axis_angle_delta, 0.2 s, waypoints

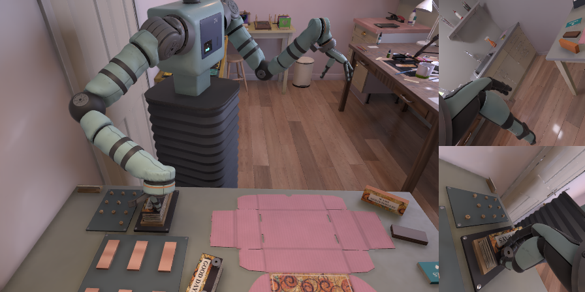R 99 -511 899, 0 0 -100, -73 69 0, 18, tips 12 23 104, 21 53 105, 6 55 105. L 525 184 1116, 0 0 -100, -100 0 0, 81, tips 13 10 103, 18 -89 104, 3 -90 105. Base. Camera 525 -971 1519, -34 75 -57, 92 40 -3

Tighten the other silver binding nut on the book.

right position: 0.0 0.0 0.0; rotation: -0.01 -0.08 1.00 0.2; gripper: 2.2; thumb: 0.0 -0.1 0.0; index: 0.0 0.3 0.0; middle: 0.0 0.1 0.0
left position: 0.0 0.0 0.0
base: 0.0 0.0 0.0
